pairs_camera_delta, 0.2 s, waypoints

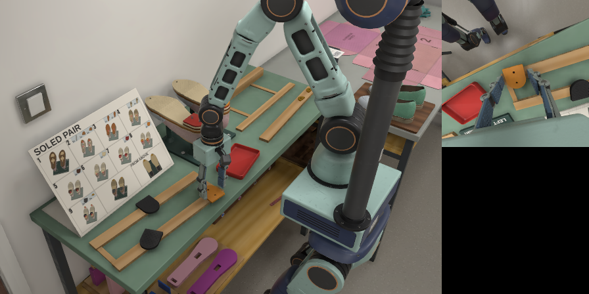R -25 121 1387, 0 78 62, -73 42 -54, 63. Base. Camera 1006, 0 -78 -62

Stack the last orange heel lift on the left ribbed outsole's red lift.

position x=+0 y=+1 z=+1 rotation rx=+0.1 ry=+0.3 rz=+0.4
